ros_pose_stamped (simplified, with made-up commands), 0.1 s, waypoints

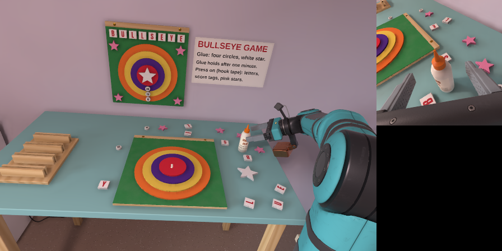R 706 96 98, 14 84 -52, 99 -17 0, 87. Camera -145 188 600, 84 18 -52, 25 -96 8
pose: {position: {x: 0.7062, y: 0.0962, z: 0.0985}, orientation: {x: -0.666, y: -0.562, z: -0.374, w: 0.318}}
gripper: {position: 0.0866}

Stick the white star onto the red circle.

pose: {position: {x: 0.6477, y: 0.0689, z: 0.1123}, orientation: {x: -0.701, y: -0.617, z: -0.241, w: 0.266}}
